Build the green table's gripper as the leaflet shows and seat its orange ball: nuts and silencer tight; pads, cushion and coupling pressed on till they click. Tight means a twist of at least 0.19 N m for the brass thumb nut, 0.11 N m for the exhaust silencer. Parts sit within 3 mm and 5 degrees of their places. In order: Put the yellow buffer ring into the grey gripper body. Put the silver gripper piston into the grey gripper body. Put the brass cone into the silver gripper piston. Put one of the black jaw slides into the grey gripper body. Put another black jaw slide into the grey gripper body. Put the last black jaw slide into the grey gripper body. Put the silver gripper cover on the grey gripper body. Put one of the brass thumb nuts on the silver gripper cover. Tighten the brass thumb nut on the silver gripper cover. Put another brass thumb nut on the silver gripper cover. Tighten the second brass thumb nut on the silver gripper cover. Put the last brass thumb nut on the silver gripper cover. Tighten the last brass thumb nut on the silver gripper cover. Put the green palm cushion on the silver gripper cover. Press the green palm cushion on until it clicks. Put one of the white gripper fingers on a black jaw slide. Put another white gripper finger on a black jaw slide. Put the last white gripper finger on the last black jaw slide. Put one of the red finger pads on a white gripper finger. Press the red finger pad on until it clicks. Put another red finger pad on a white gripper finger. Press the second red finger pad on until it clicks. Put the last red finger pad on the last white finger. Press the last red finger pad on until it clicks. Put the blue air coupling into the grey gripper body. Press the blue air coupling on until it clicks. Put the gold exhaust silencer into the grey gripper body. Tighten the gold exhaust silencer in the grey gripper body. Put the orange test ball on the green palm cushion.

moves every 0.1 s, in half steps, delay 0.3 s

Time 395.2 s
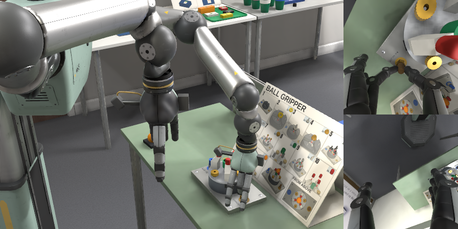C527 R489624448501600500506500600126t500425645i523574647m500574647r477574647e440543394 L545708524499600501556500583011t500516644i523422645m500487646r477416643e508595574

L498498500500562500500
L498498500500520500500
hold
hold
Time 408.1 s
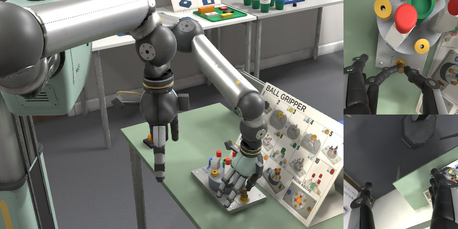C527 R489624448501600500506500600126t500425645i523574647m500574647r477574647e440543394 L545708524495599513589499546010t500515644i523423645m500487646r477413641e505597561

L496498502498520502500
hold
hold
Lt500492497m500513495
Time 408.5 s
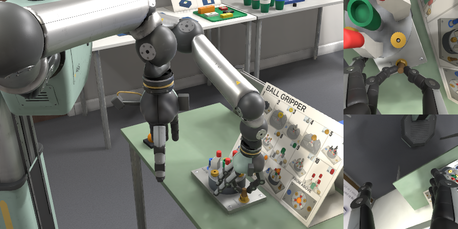C527 R489624448501600500506500600126t500425645i523574647m500574647r477574647e440543394 L545708524495599513600506494010t500514644i523423645m500487646r477413641e505597561

Lt500497499m500504498
Lt500501500m500499500
hold
Lt500501500
Lt500501500m500499500
Lt500502500i500497499m500497500r500498499
Lt500502500
Lt500502500
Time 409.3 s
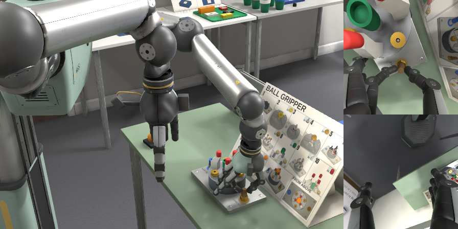C527 R489624448501600500506500600126t500425645i523574647m500574647r477574647e440543394 L545708524495599513600506493013t500517644i523423645m500485647r477413641e505597561

L498498502t500501500
Li500489494r500495496
Li500484491
L496498502500492500500t500501500i500484490r500489492
L496498502501452494500i500488491
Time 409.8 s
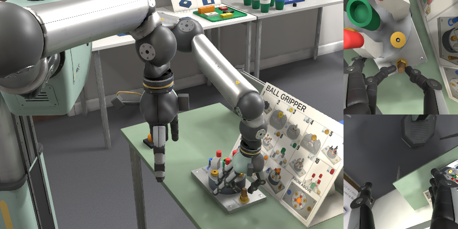C527 R489624448501600500506500600126t500425645i523574647m500574647r477574647e440543394 L545708524495599513600506493018t500519645i523420644m500483647r477411640e505597561

L496498502505410489500i500493494r500492493
L496498504507392487500i500495496
L496498502506390485500r500496497
L498498502506390485500
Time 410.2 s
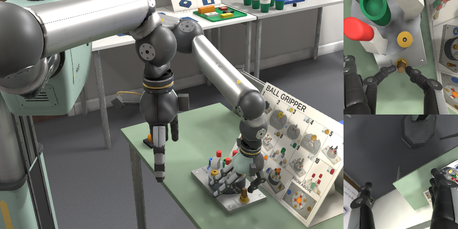C527 R488624448501600500506500600126t500425645i523574647m500574647r477574647e440543394 L545708524494599512598503518019t500519645i523401632m500483647r477404635e505598562

L496498502506388485500r500496497
L496498502506390485500r500496497
L496500502507392487500r500496496
L498498502507390487500
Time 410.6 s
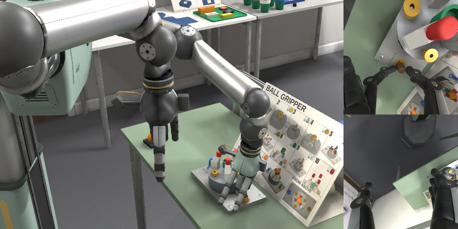C527 R489624448500600500506500600126t500425645i523574647m500574647r477574647e440543394 L545708524494599512551492586019t500520645i523397629m500483647r477402633e504603563

L496498502506390485500r500496496
L496498502506390485500r500496496
L496498502506390485500r500496496
L496498502506390485500
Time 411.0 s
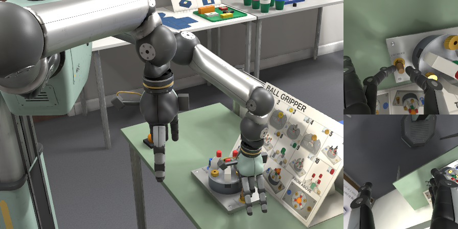C527 R489624448501600500506500600126t500425645i523574647m500574647r477574647e440543394 L545708524494599512469487594019t500520645i523398629m500483647r477401632e502608563

L496498502506390485500
L498498502506390485500
L498498502507398487500
L496496502503436492500r500496496
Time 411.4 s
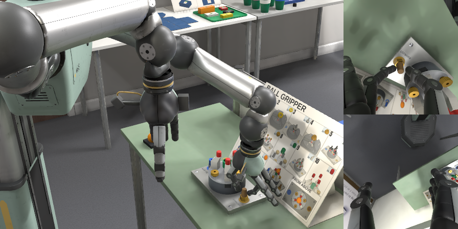C527 R489624448501600500506500600126t500425645i523574647m500574647r477574647e440543394 L545708524494599512408490538019t500520645i523398629m500483647r477401633e501611564

hold
L496498502
L498498502500500500500r500496496
hold
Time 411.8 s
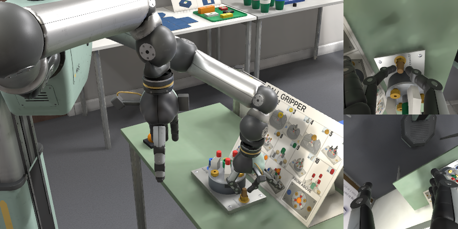C527 R489624448501600500506500600126t500425645i523574647m500574647r477574647e440543394 L545708524494599512402497479019t500520645i523398629m500483647r477402633e501613564

L496498502
Lr500496496
Lt500499500m500502500
Lt500496500m500505500
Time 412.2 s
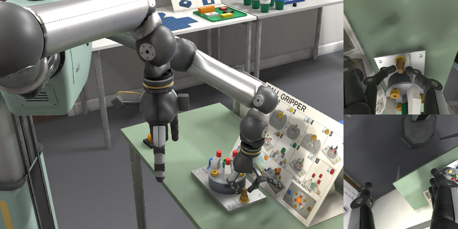C527 R489624448501600500506500600126t500425645i523574647m500574647r477574647e440543394 L545708524494599513402497479019t500520645i523398629m500483647r477402633e501613564

L496498504m500505500
Lt500496501m500501500
Lt500496500
Lt500495500
Lt500498499m500507498
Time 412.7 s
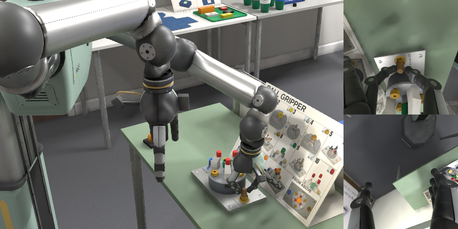C527 R489624448501600500506500600126t500425645i523574647m500574647r477574647e440543394 L545708525494599513402497479015t500517645i523398629m500485647r477402633e501613564

Lt500494497i500503502m500514494r500498498
L498498504500508500500t500491495i500506505m500520491r500502501
L496498502498542504500t500490496i500506505r500504503
L496498502495578511500t500490496i500506505r500504503e503484492
L496498502493596513500i500506505m500518493r500503502
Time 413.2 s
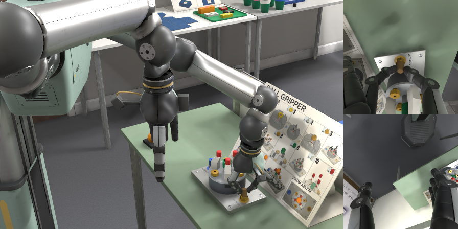C527 R489624448501600500506500600126t500425645i523574647m500574647r477574647e440543394 L545708525494599513402497480011t500514645i523400631m500486646r477403634e501613564

L496496502493598513500i500507505
L496498502493596513500i500506504
L496498502493598513500
L494498503493600513500i500504502r500498499
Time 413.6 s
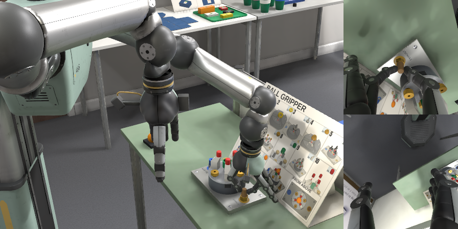C527 R489624448501600500506500600126t500425645i523574647m500574647r477574647e440543394 L545708525495599513408490537010t500514644i523407637m500487646r477412640e502611564

L494498505493598513500t500489495i500504502m500517493
L494498505495598513500i500504502
L494498505495598513500i500505502e504480483
L494498505495598513500
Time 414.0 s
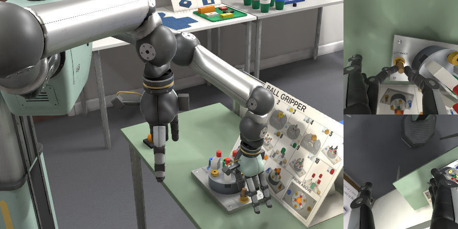C527 R489624448500600500506500600126t500425645i523574647m500574647r477574647e440543394 L545708524495599512460487591010t500515645i523413641m500487646r477413641e502609565

L494498505495598513500i500505502e503476488
L496498504494598515500
L496498504494598515500
L494496505495598513500
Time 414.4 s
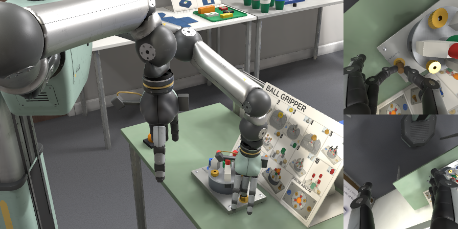C527 R489624448501600500506500600126t500425645i523574647m500574647r477574647e440543394 L545708524495599512533490594010t500515644i523419643m500487646r477411640e504605564

L494498505495598511500
L496498504493598513500
L496498502495590513500
L496498502497556506500
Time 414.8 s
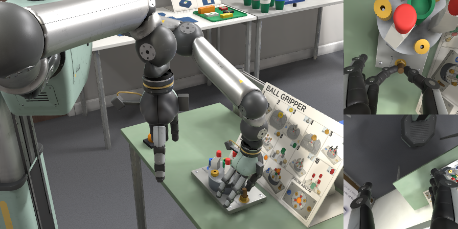C527 R489624448500600500506500600126t500425645i523574647m500574647r477574647e440543394 L545708525494599512589500545010t500515644i523421644m500487646r477411640e504600562

L496498502498520502500
hold
hold
Lt500492497m500512495
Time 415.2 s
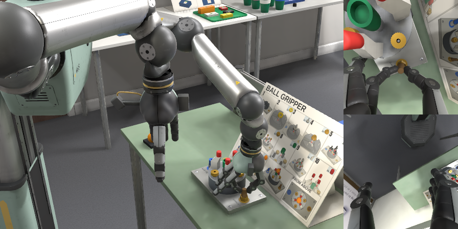C527 R489624448501600500506500600126t500425645i523574647m500574647r477574647e440543394 L545708525494599512600507494010t500515644i523421644m500488646r477411640e505597561

Lt500497499m500504499
Lt500501500m500499500
hold
Lt500501500m500499500
hold
Lt500502500m500498500
L496498502t500502500
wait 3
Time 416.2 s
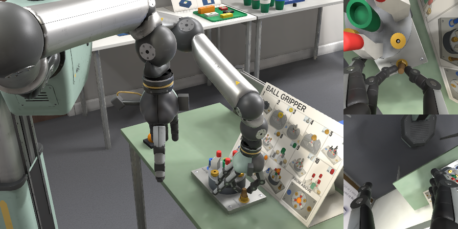C527 R489624448501600500506500600126t500425645i523574647m500574647r477574647e440543394 L545708525494599512600507494015t500517645i523421644m500485647r477411640e505597561

hold
L498498502500492498500i500490495m500498500r500494496
L498498502503452494500i500484491r500490493
L498500502507410487500i500484490r500491493
L496500500506394485500i500487491r500492493
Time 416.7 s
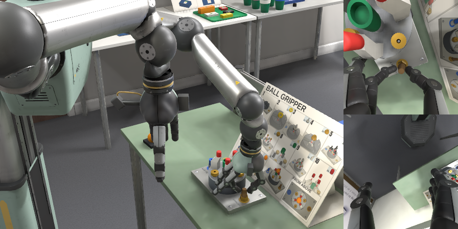C527 R489624448501600500506500600126t500425645i523574647m500574647r477574647e440543394 L545708525494599512600507495017t500519645i523421644m500484647r477411640e505596561

L496498502506392485500t500501500i500491493r500493494
L496498502507390487500i500494495r500493494
L496498502506390485500r500496496
L496498502506390485500r500497498e496514496
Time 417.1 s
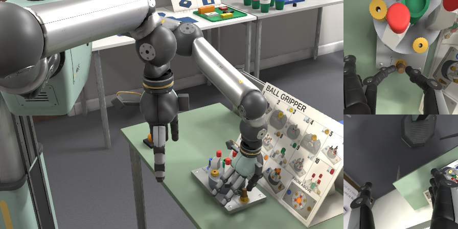C527 R489624448501600500506500600126t500425645i523574647m500574647r477574647e440543394 L545708524495599512582497557019t500519645i523402633m500482647r477403634e504600562

L496498504506390485500i500499499e499504494
L498498502506390485500e497502492
L498498502506390485500e497504492
L496498502506388485500e497502492
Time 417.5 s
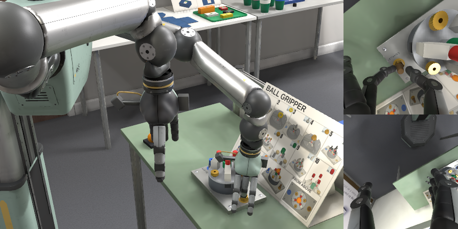C527 R489624448501600500506500600126t500425645i523574647m500574647r477574647e440542394 L545708525494599513511488599020t500520645i523398630m500482647r477397629e503605563

L496498502506390485500e497500494
L498498502506392485500
L498498502506392485500
L496498502506390485500
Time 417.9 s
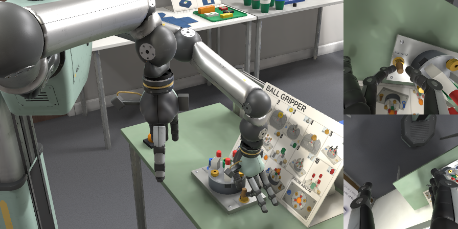C527 R489623448501600500506500600126t500425645i523574647m500574647r477574647e440543394 L545708525494599513432487572020t500520645i523398629m500482647r477398630e503605563

L496498502505398487500
L496498502503436492500
L496498504502478496500
hold
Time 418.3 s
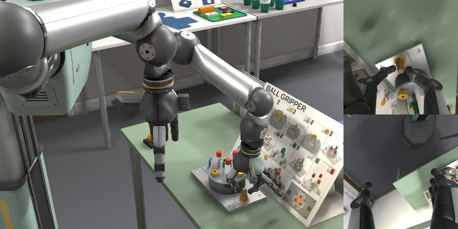C527 R489624448500600500506500600126t500425645i523574647m500574647r477574647e440543394 L545708524494599513400495497020t500520645i523398629m500482647r477399630e502607563

L496498502
Lt500499500m500502500
Lt500495500m500505500
Lm500505500
Lm500505500
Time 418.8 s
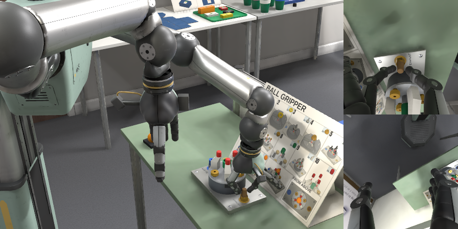C527 R489624448501600500506500600126t500425645i523574647m500574647r477574647e440543394 L545708525495599513402497479020t500520645i523398629m500482647r477399630e502609564

Lt500495500m500500499
Lt500499499m500504498
Lt500495498i500503503m500511496r500501500
Lt500491496i500506505m500518493r500504503
L496498502500506502500t500489496i500506505m500519492r500507505
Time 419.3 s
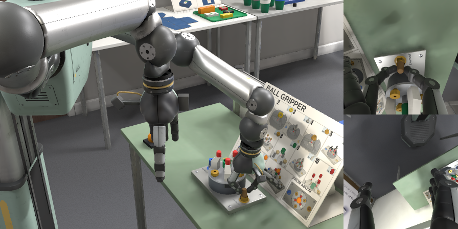C527 R489624448501600500506500600126t500425645i523574647m500574647r477574647e440543394 L545708525495599513402497479013t500515645i523398629m500484647r477399630e502609564

L496498502497542506500i500506505r500506504e501488490
L496496502495580511500i500506505r500503502
L496496502493594511500i500507505r500501500e508480495
L496498502493596513500i500507505r500499499
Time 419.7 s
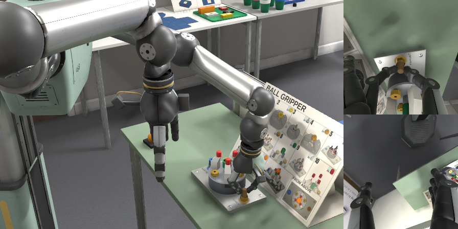C527 R489624448500600500506500600126t500425645i523574647m500574647r477574647e440543394 L545708525494599513401496485010t500514644i523403634m500487646r477408638e502609563

L494498503493598513500e505478489
L494496503493598513500i500505503r500497498
L494498503495598513500
L494498503495598513500
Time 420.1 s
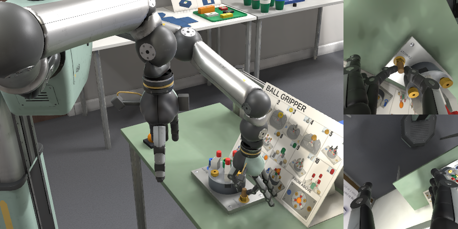C527 R489624448500600500506500600126t500425645i523574647m500574647r477574647e440543394 L545708525495599512416489553010t500515645i523410639m500487646r477415642e503604563

L494496503494598515500t500489495i500502501
L494498505494598515500i500503501
L494498505495598513500e499496490
L494498505495600513500i500503501
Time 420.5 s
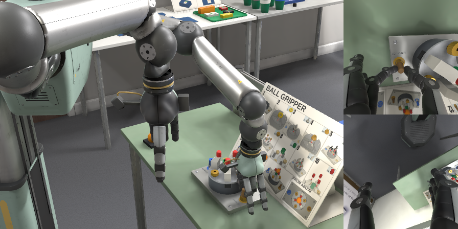C527 R489624448500600500506500600126t500425645i523574647m500574647r477574647e440542394 L545708524495599512477487596010t500515645i523415642m500487646r477415642e504599562

L494498505495598513500i500504502e497506494
L494498505495598513500e496510496
L494498505493598513500e500508496
L496498504493598513500e499504494
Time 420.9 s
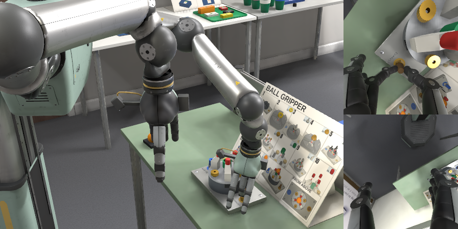C527 R489624448501600500506500600126t500425645i523574647m500574647r477574647e440543394 L545708524495599513551492586010t500514645i523419643m500487646r477415642e505597561

L496498504495598513500e497504492
L494498503495592513500
L494498503497556508500e495504492
L496498502498520502500
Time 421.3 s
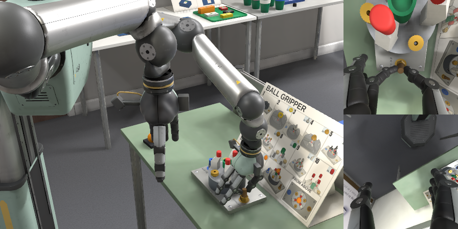C527 R489624448500600500506500600126t500425645i523574647m500574647r477574647e440542394 L545708524495599512596502528010t500514644i523421645m500487646r477415642e505597562

hold
hold
Lt500492497i500501500m500512495r500498498
Lt500497499m500504499r500499499
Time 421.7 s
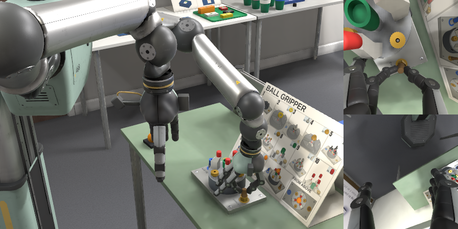C527 R489624448501600500506500600126t500425645i523574647m500574647r477574647e440543394 L545708524495599512600506493010t500515644i523421645m500487646r477415642e505597562

Lt500501500i500499500m500499500r500499500
Li500499500
Lt500501500
Lt500501500m500499500
Lt500503500i500497499m500497500r500498499
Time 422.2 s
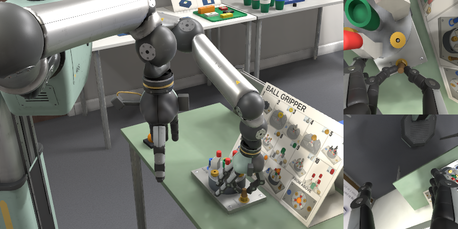C527 R489624448501600500506500600126t500425645i523574647m500574647r477574647e440543394 L545708524495599512600506494012t500516645i523422645m500486647r477417644e505597562

L496498504
Li500498499r500498499
hold
Li500491495r500494496
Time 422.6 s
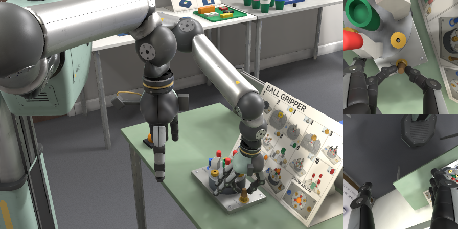C527 R489624448501600500506500600126t500425645i523574647m500574647r477574647e440543394 L545708524495599512600506494016t500518645i523419644m500484647r477413641e505597562

Li500488493m500499500r500494495
L498498502502492498500i500489493r500489492
L498498502503454494500
L496498502505412489500i500495496
L496498504507392487500i500496496
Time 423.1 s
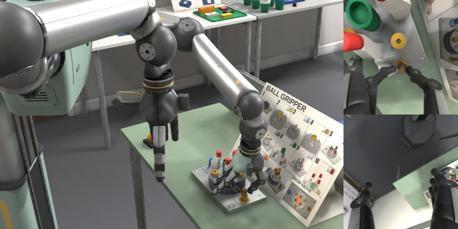C527 R489624448501600500506500600126t500425645i523574647m500574647r477574647e440543394 L545708525495599512600506494019t500519645i523411640m500483647r477409639e505597562

L498498504507390487500i500496497r500496497
L498498502506390485500i500495496r500496496
L496498502506390485500r500496496
L496498502506390485500i500496496r500497497e497512492
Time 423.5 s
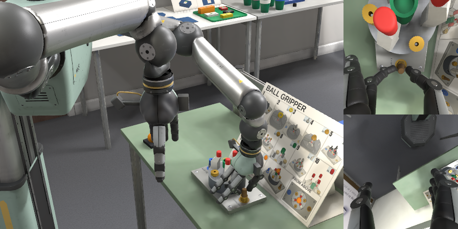C527 R489624448501600500506500600126t500425645i523574647m500574647r477574647e440543394 L545708525494599513588499548020t500519645i523405636m500482647r477403634e504601563

L496500502507390487500i500496496e495500490
L498498502506390485500
L498496502506390485500i500498498e498504496
L496498504506390485500
